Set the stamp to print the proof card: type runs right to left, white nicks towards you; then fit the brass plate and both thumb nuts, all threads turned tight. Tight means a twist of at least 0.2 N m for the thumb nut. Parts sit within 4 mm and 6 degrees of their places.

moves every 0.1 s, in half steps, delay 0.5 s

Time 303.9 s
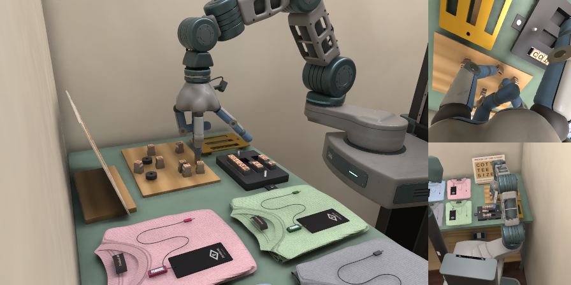C523 R491575427500600500510500401022t500479658i626500636m500520657r523500598e551484459

Rt500505499m500496500
hold
Rt500504500m500496500
hold
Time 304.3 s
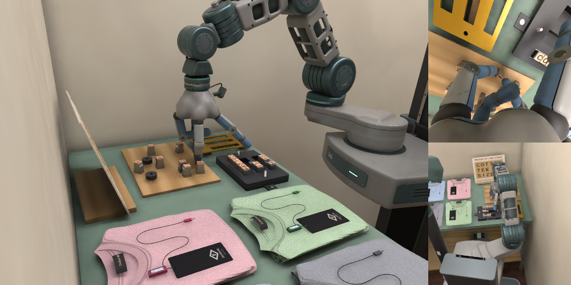C523 R491578426500600500512500401022t500479658i626500636m500520657r523500598e550486458

Rm500498500
Rt500502500m500497500
Rm500496500
Rt500502499m500495499
Rt500502498
Rm500495497
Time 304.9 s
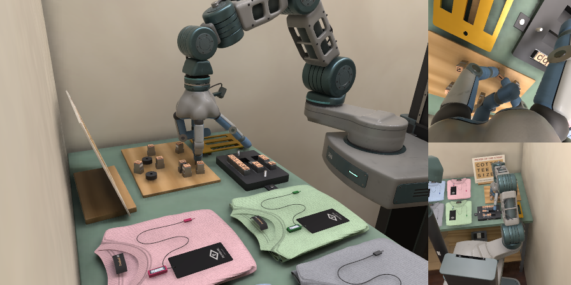C523 R491578426500600500512500401014t500484658i626500636m500517658r523500598e550486458

Rt500503498
hold
R500498500
R500488500
R500474500
R500464500
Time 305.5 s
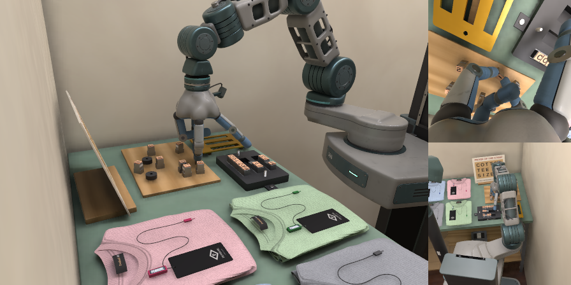C523 R491578426500600500512500401012t500484657i626500636m500515658r523500598e550486458

R502460500500502500500
R512466499498514502500
R529474502498532502500
R558484504497558505500
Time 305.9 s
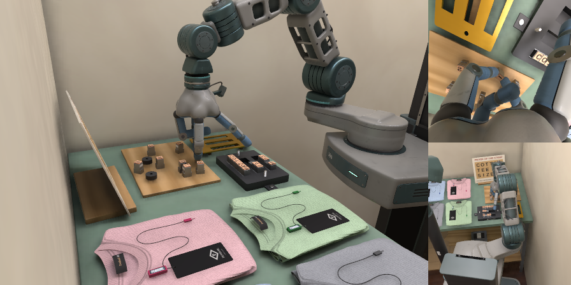C523 R492577426500600500512500401012t500484657i626500636m500515658r523500598e550485459

R581490507495578507500
R604494508492588508500
R617498509489592507500
R612504508488592503500e592482547
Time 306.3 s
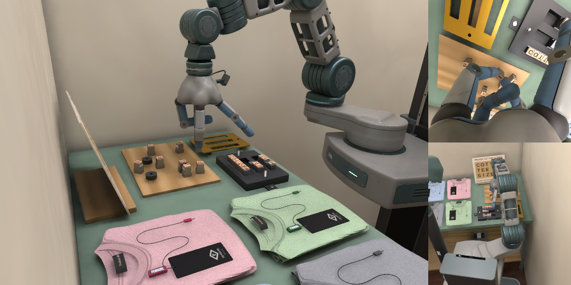C523 R493569426499600500505500400012t500484657i626500636m500515658r523500598e553483460

R595506505488588503500
R568512503490570500500
R542518503492546500500
R519520502496522499500
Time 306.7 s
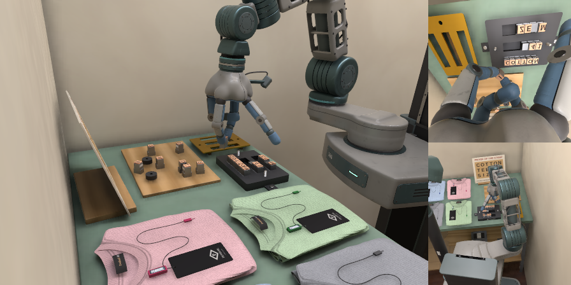C523 R511567428493600497450494413012t500484657i626500636m500515658r523500598e568476466

R506520501
R500520500
R500520500
R500516500
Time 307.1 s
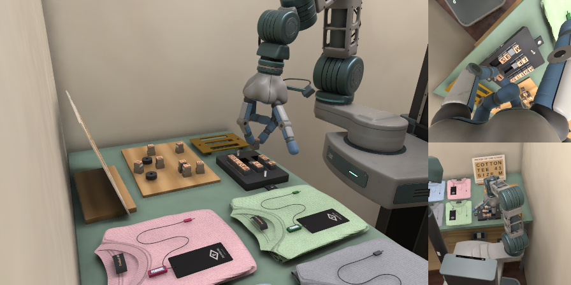C523 R529569429488599495412487454012t500484657i626500636m500515658r523500598e584473475

R500512498
R500506500
hold
R502500502
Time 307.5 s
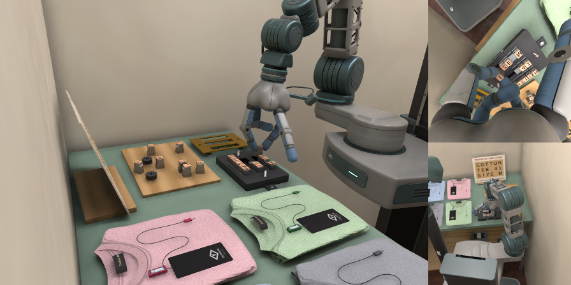C523 R530574429488599495409487460012t500484657i626500636m500515658r523500598e585473475

R505500503
R507500503
R504502501502500498500
R498504498504500491500
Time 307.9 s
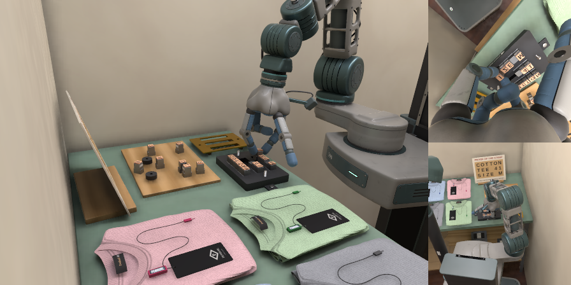C523 R531576429488599495410487459012t500484657i626500636m500515658r523500598e584473474

R493504495506500482500
R493506495504500481500
R495510495499500486500
R497510497496500491500
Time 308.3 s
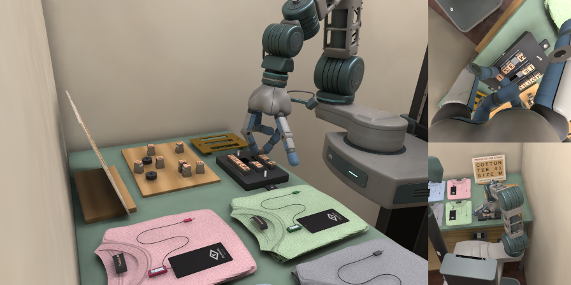C523 R532576429488599495410487459012t500484657i626500636m500515658r523500598e584473474

R498508498495500495500
hold
hold
hold
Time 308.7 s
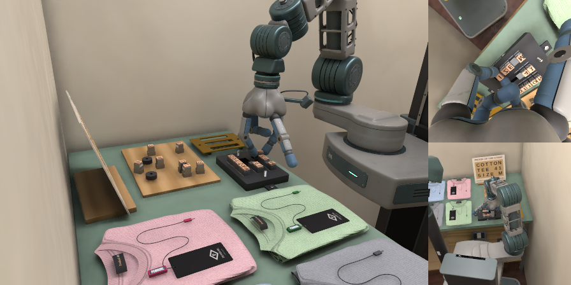C523 R531577428499600497409498459012t500484657i626500636m500515657r523500598e579475471

Rt500493501m500507500
Rt500489501
Rt500487500
Rt500497500
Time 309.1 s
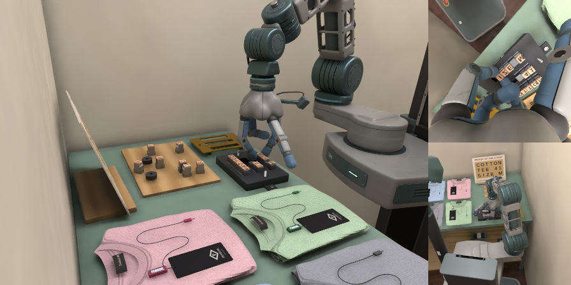C523 R530579428502600495409500459012t500484657i626500636m500515658r523500598e576475470

Rt500504500m500499500
Rt500507500
hold
hold
Rt500501500
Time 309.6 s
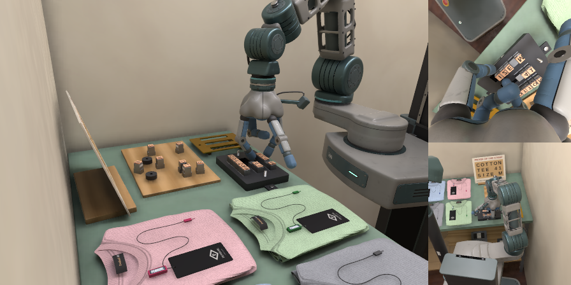C523 R530578428502600495409500459027t500474658i626500636m500521657r523500598e576475470

hold
hold
R500484500
R498466500
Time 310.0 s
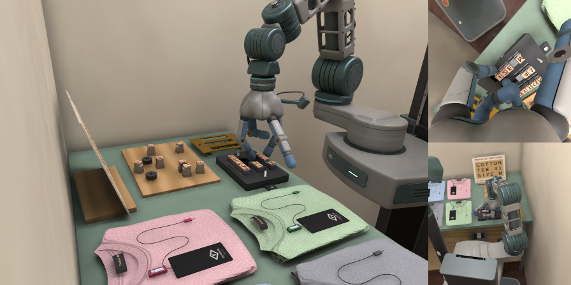C523 R530578428502600495409500459023t500479658i626500636m500520657r523500598e576475470

R488466503500498500500
R473476506502496500500
R446486514502492502500
R419490522502488502500
R396494529502486502500
R383496534502486502500
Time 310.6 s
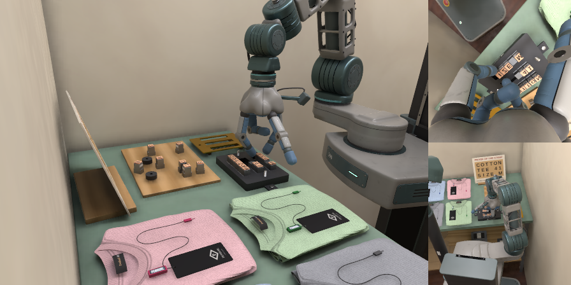C523 R530575428502600495409500459021t500480658i626500636m500520657r523500598e578475471

R379498535503486503500e425532486
R381500535503486503500e421538487
R390504531505486503500e425536484
R405508525505486503500e435534486
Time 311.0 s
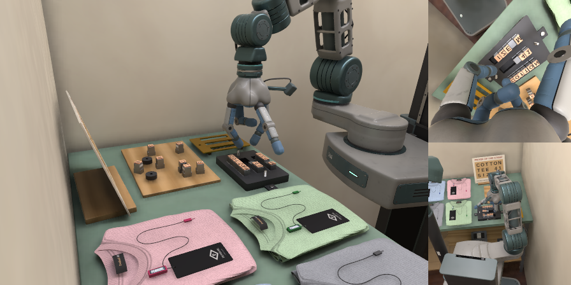C523 R520571431502600496411500454021t500480658i626500636m500520657r523500598e572476470

R432512517503488503500
R457512511
R481508506501498504500
hold
